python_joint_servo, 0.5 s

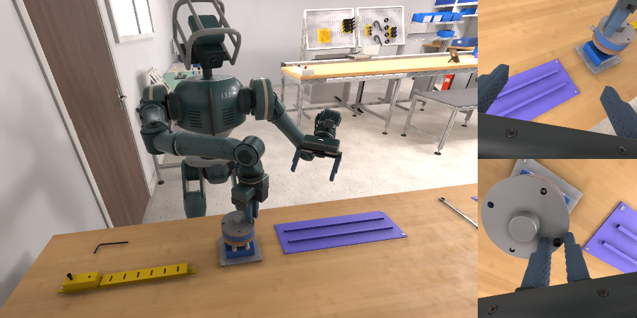R joints 89 -8 -85 51 -94 93 -166, 526 83 130, 0 0 -100, -71 71 0, 17. L joints 7 38 24 129 -107 88 -17, 431 294 194, 64 -50 -58, -62 -79 -1, 110. Torso joints 403. Base. Camera 1036 -2 604, -87 10 -48, 13 99 -4
right.servo_j([1.549, -0.146, -1.485, 0.887, -1.644, 1.623, -2.898])
right.gripper.move(0.017)
left.servo_j([0.118, 0.656, 0.416, 2.247, -1.863, 1.542, -0.295])
left.gripper.move(0.110)
torso.move(0.403)
base.move(0.000, 0.000, 0.000)

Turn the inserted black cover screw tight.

right.servo_j([1.549, -0.145, -1.485, 0.887, -1.645, 1.623, -2.862])
right.gripper.move(0.000)
